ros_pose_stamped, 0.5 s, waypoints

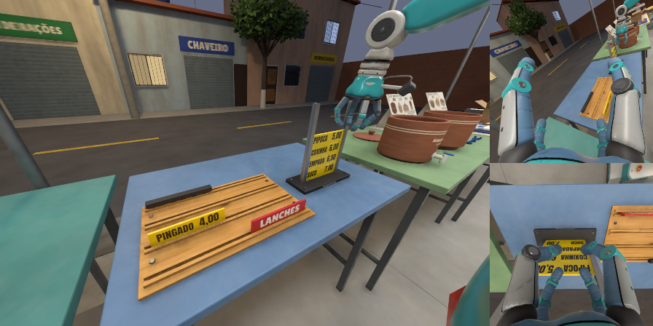R 351 -596 235, 10 -2 -99, 80 59 7, 42, tips 0 -28 123, 28 0 123, 0 28 123, -28 0 123. L 414 176 395, 46 -88 -7, -82 -46 33, 126, tips 0 73 123, 73 0 123, 0 -73 123, -73 0 123. Base. Head -37 25. Camera 150 -55 339, 73 -54 -43, -60 -80 0
right_pose: {position: {x: 0.3508, y: -0.5960, z: 0.2355}, orientation: {x: 0.452, y: 0.891, z: 0.015, w: 0.048}}
right_gripper: {position: 0.0420}
right_thumb: {thumb_x: 0.0000, thumb_y: -0.0277, thumb_z: 0.1229}
right_index: {index_x: 0.0280, index_y: 0.0000, index_z: 0.1232}
right_middle: {middle_x: 0.0000, middle_y: 0.0278, middle_z: 0.1229}
right_ring: {ring_x: -0.0275, ring_y: 0.0000, ring_z: 0.1229}
left_pose: {position: {x: 0.4139, y: 0.1765, z: 0.3954}, orientation: {x: 0.681, y: -0.268, z: 0.516, w: 0.446}}
left_gripper: {position: 0.1261}
left_thumb: {thumb_x: 0.0000, thumb_y: 0.0727, thumb_z: 0.1231}
left_index: {index_x: 0.0728, index_y: 0.0000, index_z: 0.1231}
left_middle: {middle_x: 0.0000, middle_y: -0.0728, middle_z: 0.1231}
left_ring: {ring_x: -0.0728, ring_y: 0.0000, ring_z: 0.1231}
base: {forward: 0.0000, left: 0.0000, turn_left: 0.000}
head: {pan: -0.638, tilt: 0.443}

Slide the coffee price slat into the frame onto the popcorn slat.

right_pose: {position: {x: 0.3664, y: -0.4184, z: 0.1842}, orientation: {x: 0.445, y: 0.883, z: 0.048, w: 0.144}}
right_gripper: {position: 0.0428}
right_thumb: {thumb_x: 0.0000, thumb_y: -0.0275, thumb_z: 0.1226}
right_index: {index_x: 0.0284, index_y: 0.0000, index_z: 0.1224}
right_middle: {middle_x: 0.0000, middle_y: 0.0285, middle_z: 0.1228}
right_ring: {ring_x: -0.0279, ring_y: 0.0000, ring_z: 0.1227}
left_pose: {position: {x: 0.4145, y: 0.1767, z: 0.3951}, orientation: {x: 0.681, y: -0.267, z: 0.516, w: 0.446}}
base: {forward: 0.0002, left: 0.0000, turn_left: 0.000}
head: {pan: -0.637, tilt: 0.444}
